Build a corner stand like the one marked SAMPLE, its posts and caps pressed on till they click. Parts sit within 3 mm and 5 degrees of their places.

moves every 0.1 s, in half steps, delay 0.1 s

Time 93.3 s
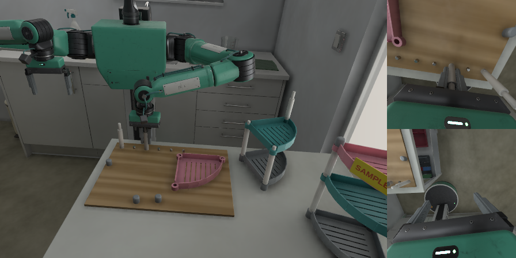C532 R371607466500600501400500490110e285565497 L456652459500600498400500505017e544577484

L527444490500494500500
L553438478500488500500
L574438469500484500500e549470541
L586440464500484500500e551470547
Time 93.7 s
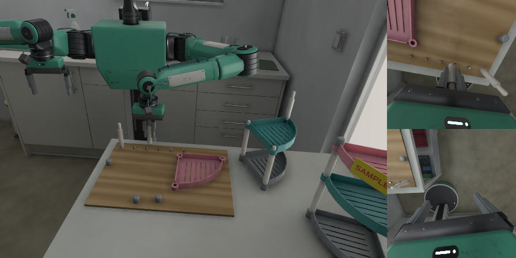C532 R371607466501600501400501490110e285565497 L461641457500600498400500500017e548572488

L590444462500482500500
L590448462500482500500
L590450460500482500500
L592452460500480498500
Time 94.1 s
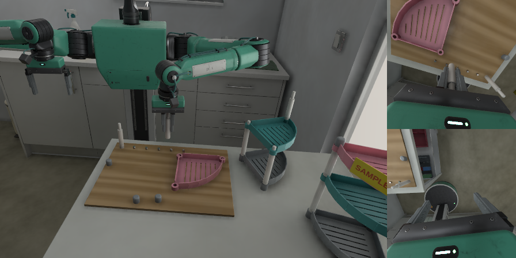C532 R372607466500600501400501490110e285564497 L483628447499600498401499486017e562567501

L592454460500480498500e526484534
L592456462500480500500
L592454460498480500500
L592456460500482498500
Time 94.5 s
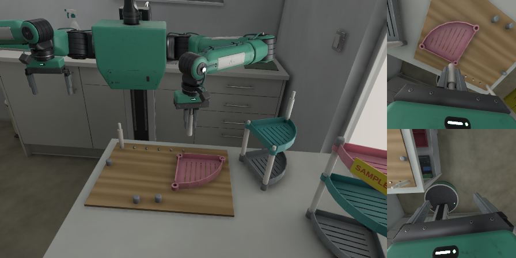C532 R372607466500600501400500490110e285565497 L501619439500600499404499473017e566565507

L594458460500482498500
L594460460498480498500
L594462460498480498500e503488508
L594462460500480500500e496486498
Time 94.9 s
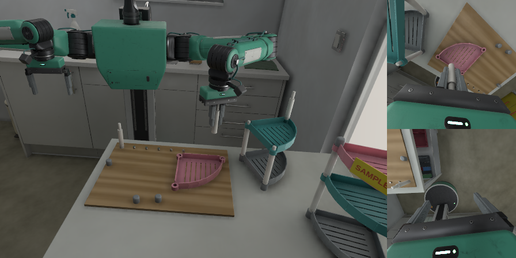C532 R372607466500600501400500490110e285565497 L521610430500600498409499459017e569565511

L594462460500480500500e491490491
L595466458500480498500e487492487
L595470458500480498500e483492481
L594474460498480498500e480494475
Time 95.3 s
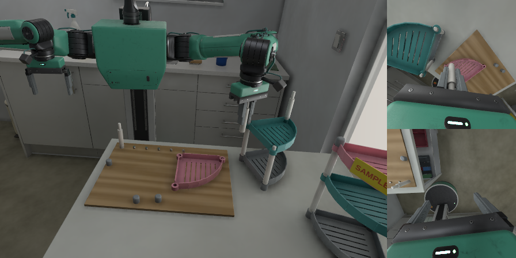C532 R372607466500600501400500490110e285564497 L545602420500600499417499444017e567561510

L586484462498482498500e476496472
L576498467500484498500
L547514479500490498500
L518526493
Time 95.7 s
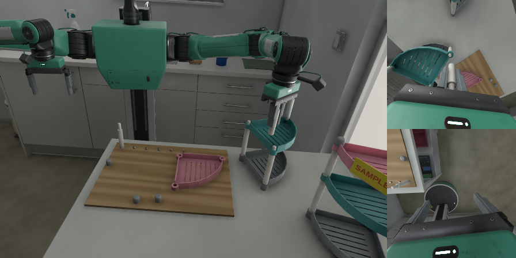C532 R372607466500600501400500490110e285565497 L563600412500600499425499433017e563562505

L502518500
hold
hold
hold
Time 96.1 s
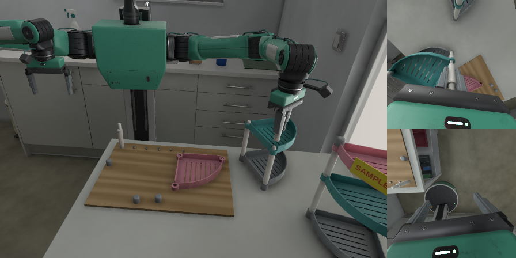C532 R372607466500600501400500490110e285564497 L565603412501600499426499433017e564563505

hold
hold
L498498502
L496498502
hold
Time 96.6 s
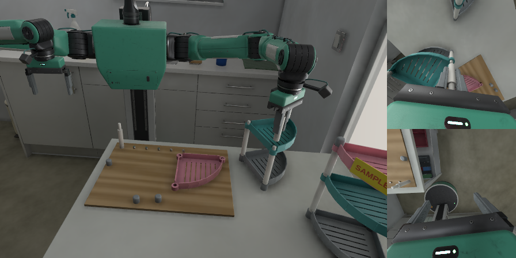C532 R372607466500600501400500490110e285565497 L564603411501600499426500433017e564563505

hold
hold
L500514504
L502528502
L502526502
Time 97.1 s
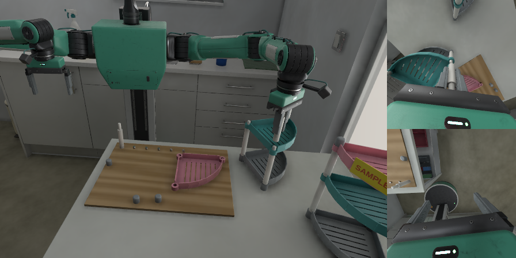C532 R372607466500600501400500490110e285565497 L564605412501600499426500433017e564564505

L500518502
L500514504
L500512504
L498506502
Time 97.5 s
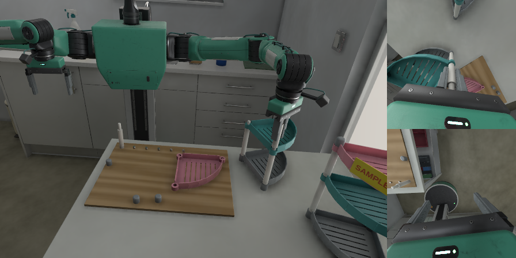C532 R372607466500600501400500490110e285565497 L564610411501600499426500433017e565566505

hold
hold
hold
L500508504
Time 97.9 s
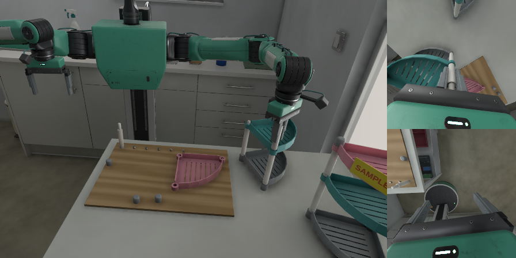C532 R372607466500600501400500490110e285565497 L564611411501600499426500433017e565566505

L500520504
L500524502
L500532502e498508496
L500534502
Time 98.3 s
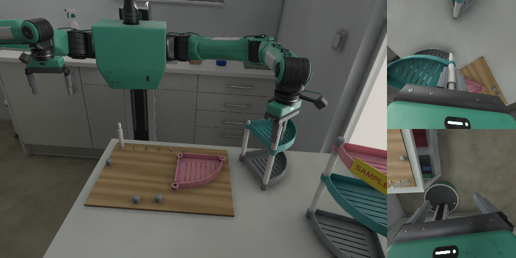C532 R371607467501600500400501490110e285564497 L564612412501600497426499433017e565567505

hold
L502520502
L502506502
L502496502
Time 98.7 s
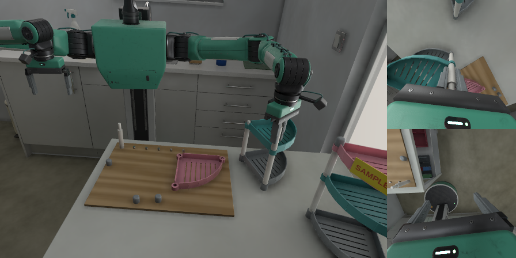C532 R372607466500600501400500490110e285565497 L564612411501600499426500433017e565567505

L500486504
L498484504
hold
hold
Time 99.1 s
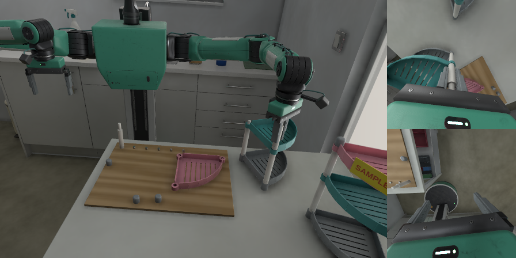C532 R372607466500600501400500490110e285565497 L565610411500600498426499433017e565566506

hold
hold
hold
hold
L498500502
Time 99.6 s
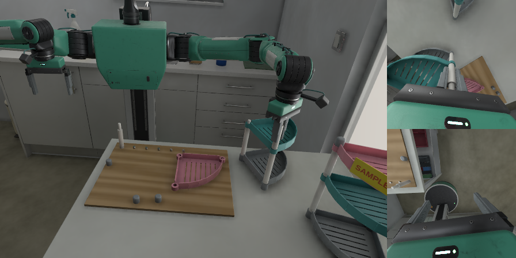C532 R372607466500600501400500490110e285564497 L565610411500600498426499433017e565566506

L498504500
L498506500
L498506502502500498521
hold
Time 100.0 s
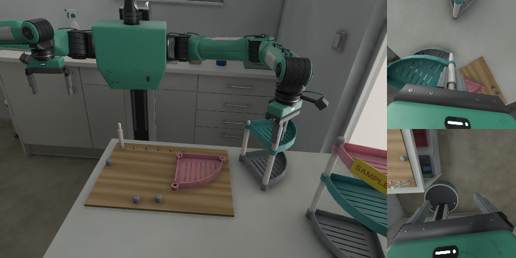C532 R372607466500600501400500490110e285564497 L564611411501600498426499433017e565566505

hold
hold
hold
hold
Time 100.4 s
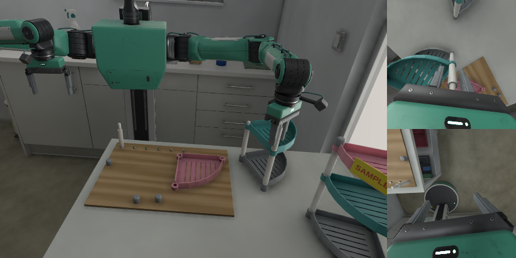C532 R372607466500600501400500490110e285564497 L564612411501600499426500433038e565567505

L494480504
L485466511500502500500
L462466533498506500500
L441476554500510500500e524486536
